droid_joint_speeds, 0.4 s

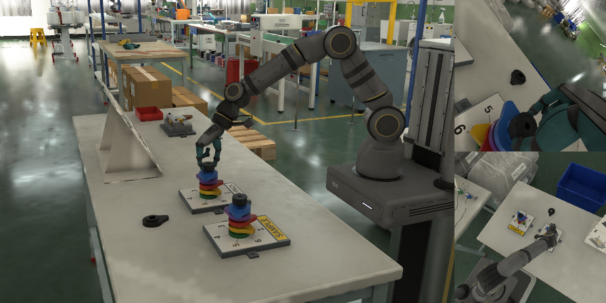R joints 29 27 6 99 38 29 -63, 544 -140 113, -1 0 -100, 98 17 -1, 17, tips 11 19 104, 14 60 105, 6 37 56. Torso joints 512. Base. Camera 942 1053 585, -34 -88 -32, -93 36 0

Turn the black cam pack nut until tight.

[-1.87, 0.23, -1.80, 0.06, -0.88, -0.09, 2.67, 0.98, 0.000, 0.000, 0.000, -0.001, -0.003, -0.001, 0.000, 0.000, -0.004, 0.000, 0.000, 0.000, 0.000]
